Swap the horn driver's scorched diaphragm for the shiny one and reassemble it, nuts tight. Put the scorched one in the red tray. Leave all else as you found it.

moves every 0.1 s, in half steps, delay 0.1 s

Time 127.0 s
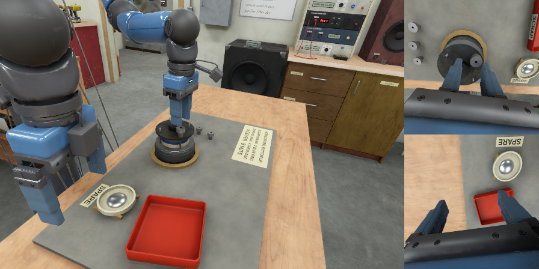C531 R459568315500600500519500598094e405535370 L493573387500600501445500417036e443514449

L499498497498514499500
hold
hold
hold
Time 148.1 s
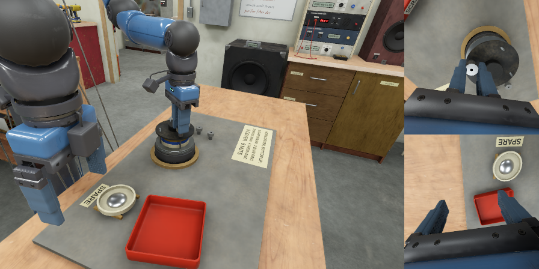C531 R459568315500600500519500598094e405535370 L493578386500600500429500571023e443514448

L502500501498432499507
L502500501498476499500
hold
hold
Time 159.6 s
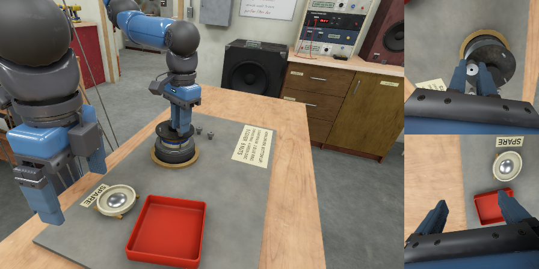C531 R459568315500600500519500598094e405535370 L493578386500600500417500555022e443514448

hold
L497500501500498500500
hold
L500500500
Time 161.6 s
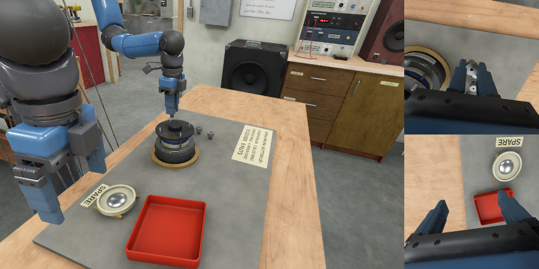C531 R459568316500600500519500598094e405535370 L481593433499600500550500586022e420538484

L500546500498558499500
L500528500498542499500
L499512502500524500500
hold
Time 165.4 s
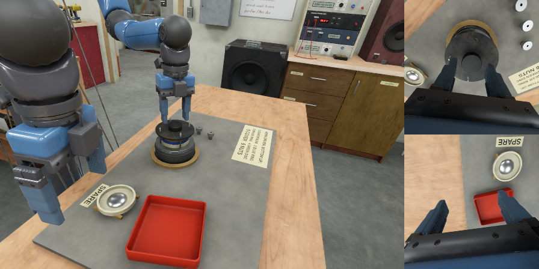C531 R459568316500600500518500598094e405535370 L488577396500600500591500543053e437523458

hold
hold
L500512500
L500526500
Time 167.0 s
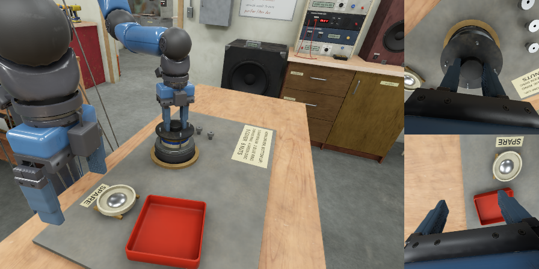C531 R459568316500600500518500598094e405535370 L488583396500600500591500542040e437523458

L500498500500500500490
L500498500498500499490
hold
L499500502
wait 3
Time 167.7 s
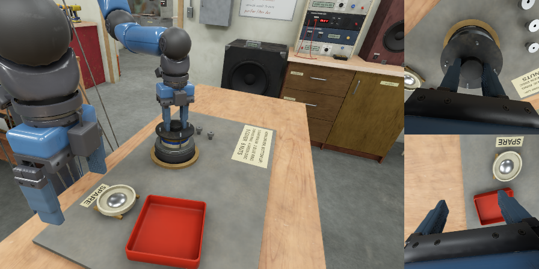C531 R459568315500600500519500598094e405535370 L488583396500600500591500542040e437524458

L500490500
L500482500
L500474500
L502470501500498500500
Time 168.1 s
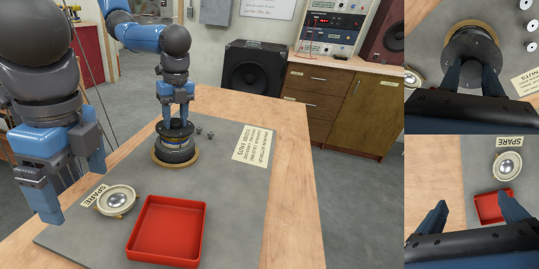C531 R459568315500600500518500598094e405535370 L488580396500600499591500542040e437524458

L507470511502494501500
L518474524500490500500
L537486549500482500500
L553496572500476500500
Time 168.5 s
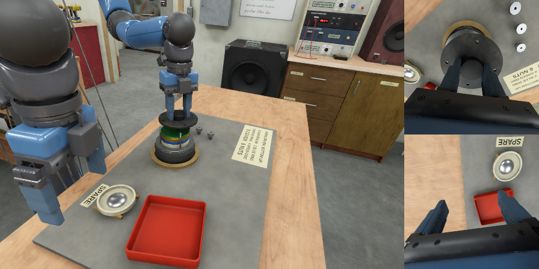C531 R459568315500600500519500598094e405535370 L492575402500600500587500550040e438524461

L562498581500476500500
L563500587500476500500
L563498587500476500500
L562498584501476498500
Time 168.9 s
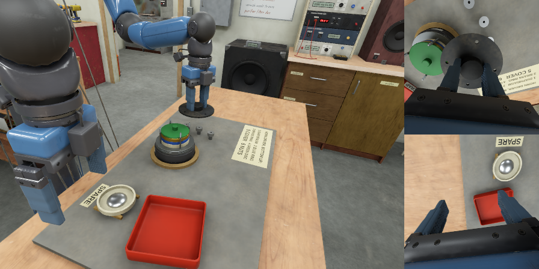C531 R459568316500600500518500598094e405535370 L506575421500600499576501565040e443526469

L562500584501474498500
L562506581500474500500
L555528573500476500500
L544552560501476498500
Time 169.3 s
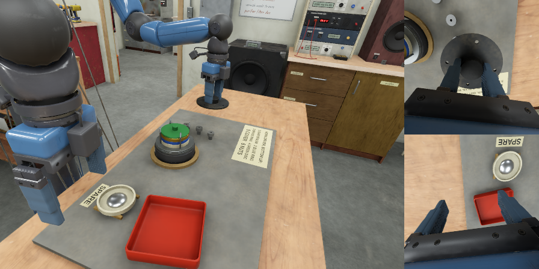C531 R459568315500600500519500598094e405535370 L520578439500600499561501579040e449525476

L526570538501474498500
L513580517500476500500
L503578502500478500500
L499568497501480498500
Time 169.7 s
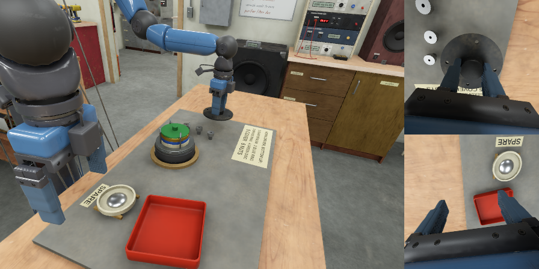C531 R459568316500600500518500598094e405535370 L524595445500600500545500589040e452523477

L497548498
L498526499500498500500
L498510499
L500502500
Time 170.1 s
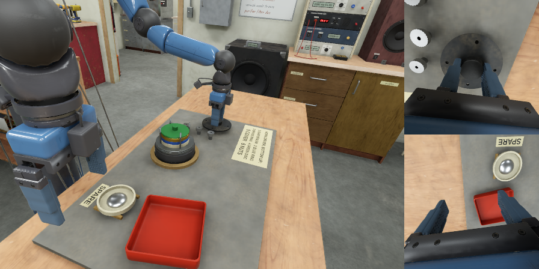C531 R459568315500600500519500598094e405535370 L524603445500600500541500591040e454522476

hold
hold
hold
L498504499
L498508499
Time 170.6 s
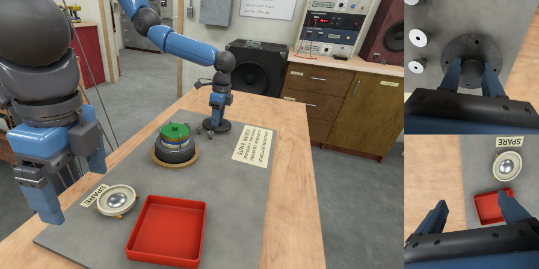C531 R459568315500600500518500598094e405535370 L524603445500600500541500591040e454521476

L500510500
L500510500500500500514
hold
hold
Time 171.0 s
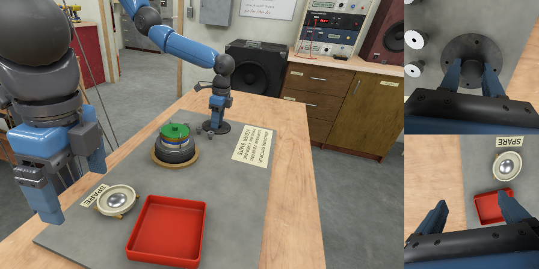C531 R459568316500600500518500598094e405535370 L524605444500600500541500591045e455520475

hold
hold
hold
L500488500
L500472500
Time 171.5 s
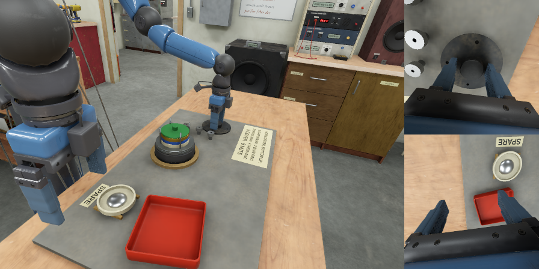C531 R459568316500600500519500598094e405535370 L524604444500600500541500591054e455521476

L497450501500498500500
L497432498500498500540
L491416488500498500500
L480410475500498500500
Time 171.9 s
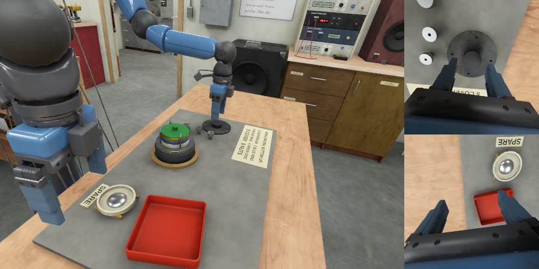C531 R459568316500600500519500598094e405535370 L522587443500600500540500592054e451524477

L461428452500498500500
L448452431500496500500
L440476419
L438492416501498503500
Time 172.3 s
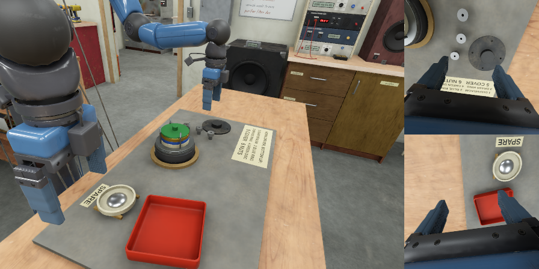C531 R459568316500600500519500598094e405535370 L513578429501600500538500593094e445526472

L436500415499498502500
L436500415500496500500
L437500418
L440498419499498502500
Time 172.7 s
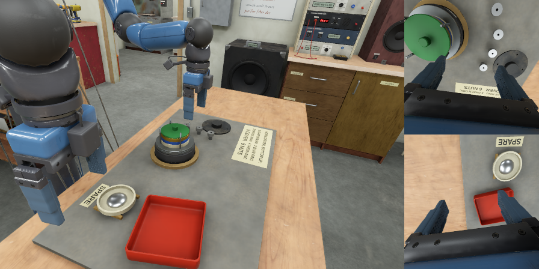C531 R459568316500600500519500598094e405535370 L498578410500600501536499593094e440525464

L446498430497498501500
L456500445498498499500
L471500462500498500500
L485498478
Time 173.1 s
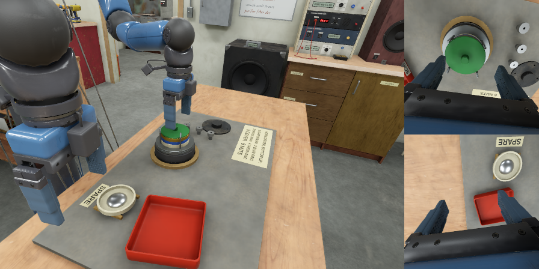C531 R459568315500600500518500598094e405535370 L489578398501600500534500594094e437524458

L493500492499498502500
L497500498
hold
hold
L499508502
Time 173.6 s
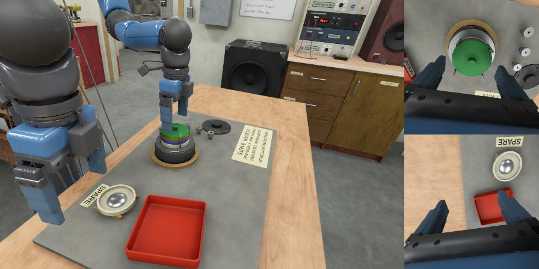C531 R459568316500600500518500598094e405535370 L488578396500600500533500594094e437523458

L499518502
L500528500
L500532500
L500534500
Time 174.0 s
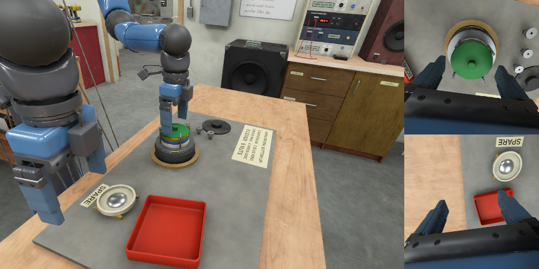C531 R459568316500600500519500598094e405535370 L488583396500600500533500594094e437524458

L500532500
L500526500
L497518501
L497508501
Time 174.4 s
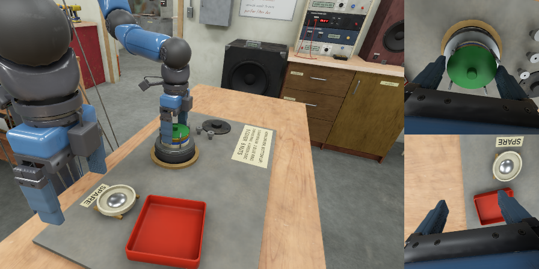C531 R459568315500600500519500598094e405535370 L488590396500600500533500594094e437523457

L500502500
hold
L500500500500500500460
L499500502500500500460
L499498502500500500460
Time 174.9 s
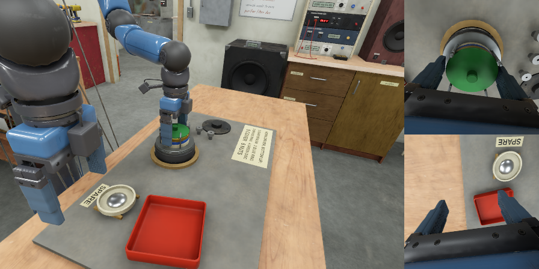C531 R459568316500600500518500598094e405535370 L488590396500600500533500594094e437523457

L500498500
L500500500500500500460
L500500500500500500490
L500500500500500500490
L500500500500500500490
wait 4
R504502509 L500490500
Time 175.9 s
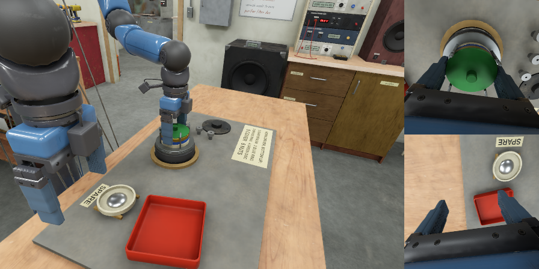C531 R459568316500600500518500598094e405535370 L488590396500600500533500594085e437523458

R510504522500502500500 L500478500
R518506545500504500500 L500468500
R525506565500504500500 L500462500
R529508581500504500500 L499460502
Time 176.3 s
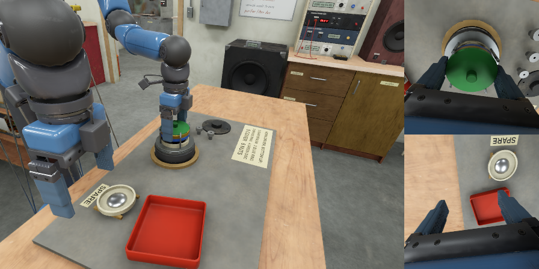C531 R462570323500600500520500598094e405536374 L488586396500600500533500594085e437524458

R534508589500504500500 L499460502
R535510592500504500500 L503464511
R535510592500504500500 L508466523
R534510593501506498500 L519480550
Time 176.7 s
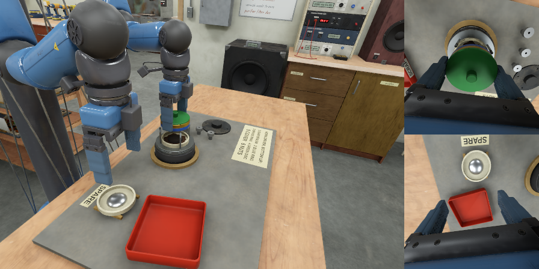C531 R469572342500600499523501597094e404538382 L488577398500600500533500594085e437525459

R534510593 L529492579
R533510595502504501500 L533498595
R532510597502504501500 L536498599
R531510594501504498500 L537498600
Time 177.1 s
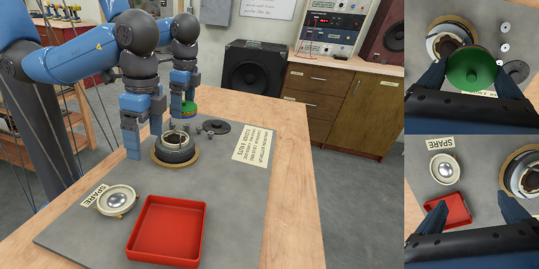C531 R477574363499600499527501596094e404538387 L495576416500600499533501594085e436530470

R530510593501504498500 L536498599501500498500
R529510590502506501500 L535498596
R528510588 L533498595
R523508576501504498500 L529498581
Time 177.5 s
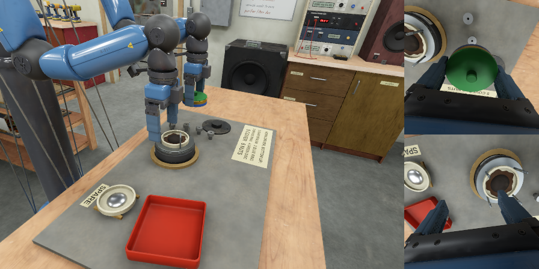C531 R484577384499600499531501595094e408538392 L503576438500600499534500594085e436533480

R518506561501504498500 L524498567
R511504541 L516498544
R506502522501502498500 L508498526
R502500508
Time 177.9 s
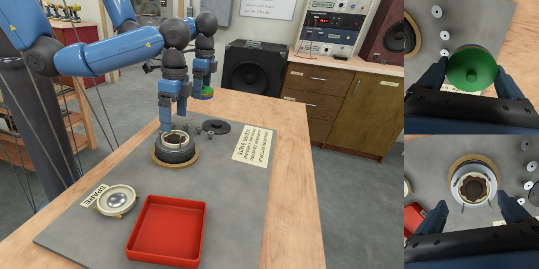C531 R488578396500600499533501594094e410537394 L507576451500600500534500594085e436533484

L500496500
hold
hold
L499498502
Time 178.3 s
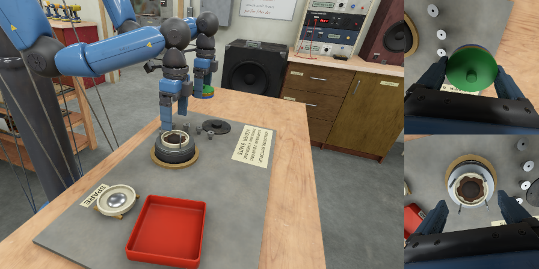C531 R488578397500600500533500594094e410537394 L508576451500600500534500594085e436533484

hold
hold
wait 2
R498498499
hold
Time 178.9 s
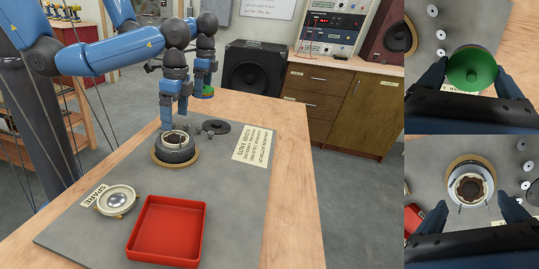C531 R488578397500600500533500594094e410537394 L508576452500600500533500594085e436533484

hold
hold
R498510499
R499524497
R499534497
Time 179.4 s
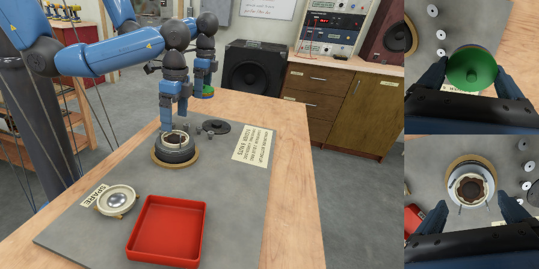C531 R488581396500600500533500594094e409537394 L508576452500600500533500594085e436533484

R500538500
R500542500
R499542502
R497532501
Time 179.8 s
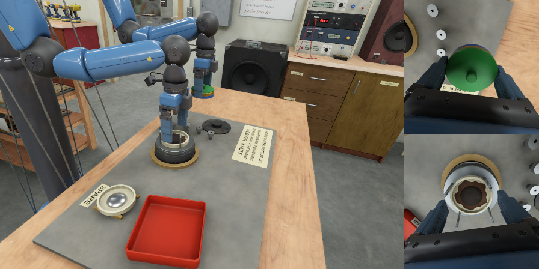C531 R488590396500600500533500594094e408538394 L508576452500600500533500594085e436533484

R498522499
R498512499
hold
hold
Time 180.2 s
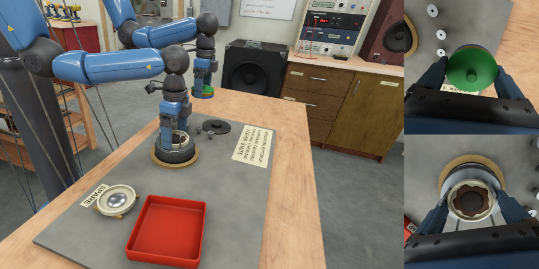C531 R488593396500600500533500594094e407538394 L508576452500600500533500594085e436533484

R500498500502500501496
hold
hold
hold
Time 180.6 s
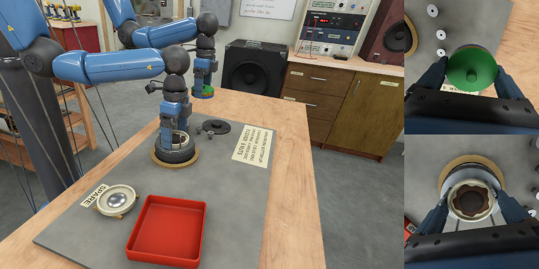C531 R488593396500600500533500594090e408538394 L508576452500600500533500594085e436533484

R499498502498500499496
hold
R500500500500500500496
hold
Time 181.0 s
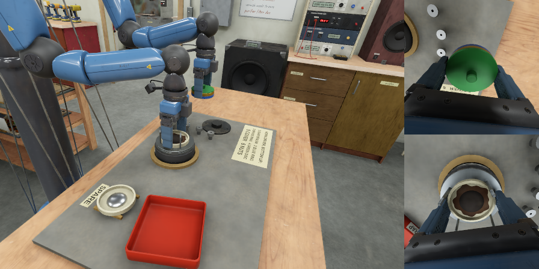C531 R488593396500600500533500594085e408538394 L508576452500600500533500594085e436533484

hold
hold
R498488499500500500496
R498474499
R500464500
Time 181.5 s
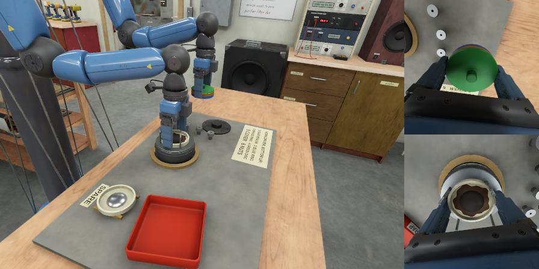C531 R488591396500600500533500594085e408538394 L508576452500600500533500594085e436533484

R500458500
R499454502
R498454499
R500456493
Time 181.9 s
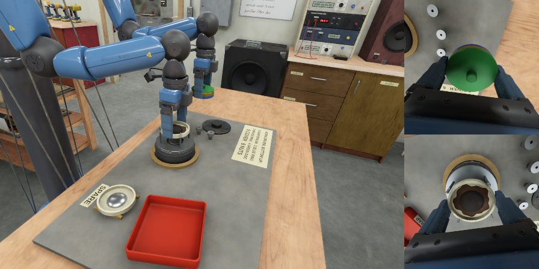C531 R488582396500600500533500594085e409537394 L508576452500600500533500594085e436533484

R502460480
R505476447
R506492413
R506498397
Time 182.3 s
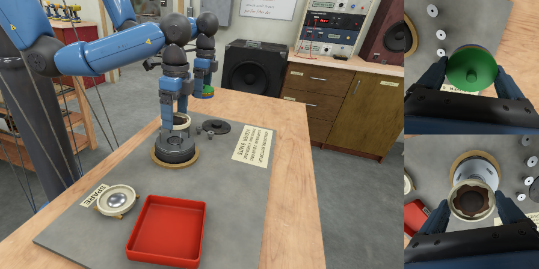C531 R489575388500600500533500594085e412536391 L508576452500600500533500594085e436533484

R508500394
R508500394
R505500395
R508498394
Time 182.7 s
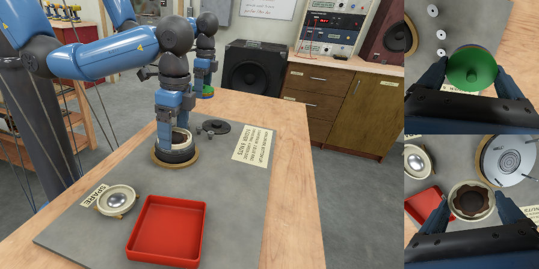C531 R490575364500600500533500594085e416534383 L508576452500600500533500594085e436533484

R508498394
R507500396
R508508398
R506530409
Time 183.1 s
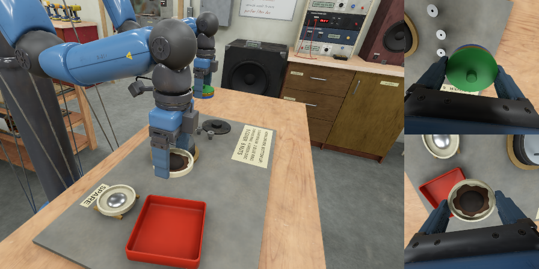C531 R492576341500600500533500594085e422530373 L508576452500600500533500594085e436533484

R504552429
R502564457
R501562482
R499546497
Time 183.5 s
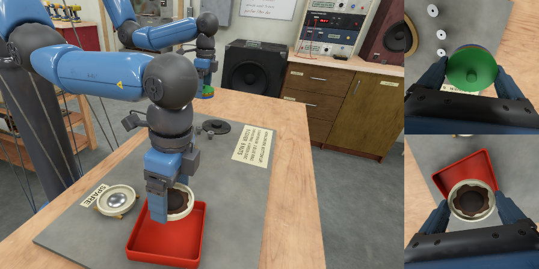C531 R493589327500600500533500594085e425527368 L508576452500600500533500594085e436533484

R499528502
R499512502
R499504502
hold
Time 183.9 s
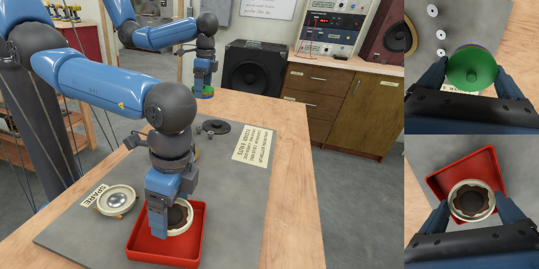C531 R493593327500600500533500594085e425527368 L508576452500600500533500594085e436533484

hold
hold
R497506501
R496518500
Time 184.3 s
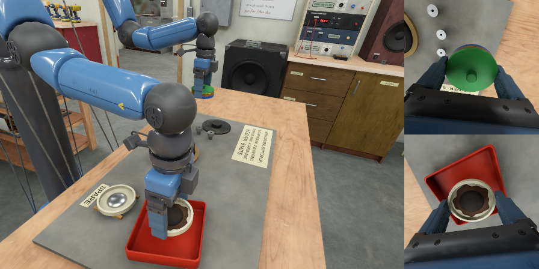C531 R493594327500600500533500594085e425527368 L508576452500600500533500594085e436533484

R497530498500502500500
R498536499
R500534500
R500526500
